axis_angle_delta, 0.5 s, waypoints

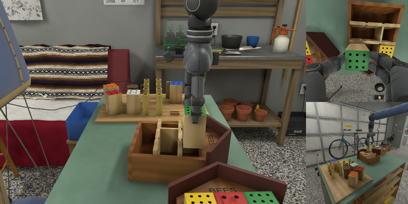R 837 -357 1049, 0 0 -100, 11 99 0, 55, tips 0 -39 176, 15 38 178, -15 38 178. Base. Camera 719 -958 1319, 1 92 -38, 100 -1 0

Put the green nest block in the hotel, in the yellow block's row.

position: 0.0 0.1 -4.5; rotation: 0.04 0.04 -1.00 1.5; gripper: 3.9; thumb: 0.0 2.1 -0.5; index: 0.0 -1.7 -0.4; middle: 0.0 -1.8 -0.4
base: 0.0 0.0 0.0
